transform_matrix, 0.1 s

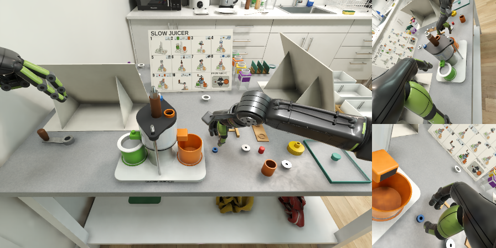R 542 -105 889, -1 3 -100, 96 27 0, 34, tips 15 22 124, 24 71 125, 7 71 125, -10 40 66, -21 39 59. L 388 312 1128, 0 1 -100, -57 82 1, 96, tips 19 25 118, 22 -113 121, 4 -117 124, -9 -33 68, -19 -34 62. Base. Head 0 41. Camera 106 1 1335, 75 0 -66, 0 -100 0
right matrix: -0.267 0.964 -0.007 0.542 0.963 0.267 0.032 -0.105 0.033 0.002 -0.999 0.889; gripper: 0.034; thumb: 0.015 0.022 0.124; index: 0.024 0.071 0.125; middle: 0.007 0.071 0.125; ring: -0.010 0.040 0.066; little: -0.021 0.039 0.059
left matrix: -0.823 -0.568 -0.003 0.388 -0.568 0.823 0.006 0.312 -0.001 0.006 -1.000 1.128; gripper: 0.096; thumb: 0.019 0.025 0.118; index: 0.022 -0.113 0.121; middle: 0.004 -0.117 0.124; ring: -0.009 -0.033 0.068; little: -0.019 -0.034 0.062
base: 0.000 0.000 0.000
head: 0.000 0.722

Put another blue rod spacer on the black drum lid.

right matrix: -0.267 0.964 -0.007 0.542 0.963 0.267 0.032 -0.105 0.033 0.002 -0.999 0.884
left thumb: 0.019 0.026 0.117; index: 0.022 -0.114 0.121; ring: -0.009 -0.033 0.066
head: -0.002 0.723
